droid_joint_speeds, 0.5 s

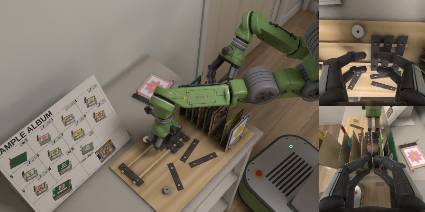R joints -52 36 -15 104 65 -109 89, 349 344 157, -8 70 -71, 99 12 0, 8, tips 19 -12 147, 18 12 147, -18 12 147, -18 -12 146. L joints 58 -1 81 14 38 -115 77, 329 605 41, -1 0 -100, 12 -99 0, 23, tips 18 19 130, 18 -19 131, -18 -19 130, -18 19 130. Torso joints 685. Base. Camera -231 1064 1236, 47 -37 -80, -63 -78 -1

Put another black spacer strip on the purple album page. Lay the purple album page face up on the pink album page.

[-0.05, 0.06, -0.03, -0.15, -0.09, 0.16, -0.09, 0.99, 0.000, 0.009, 0.000, 0.000, -0.009, 0.000, 0.000, -0.009, 0.000, 0.000, 0.008, 0.000, -0.01, -0.04, -0.11, 0.06, -0.06, 0.13, -0.06, 0.88, 0.000, -0.009, 0.000, 0.000, 0.008, 0.000, 0.000, 0.006, 0.000, 0.000, -0.006, 0.000, 0.001, 0.000, 0.000, 0.000]
